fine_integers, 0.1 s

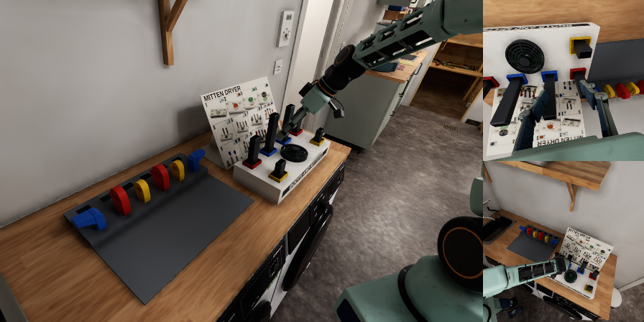R 601 55 220, 34 35 -88, -73 69 -1, 77. Base. Camera -52 450 604, 76 -29 -58, -29 -95 9
60060,5487,22031,-10535,24469,2614,7717,0,0,0

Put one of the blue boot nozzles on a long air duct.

58680,10809,22998,-10630,24859,2462,7717,-5,-8,0
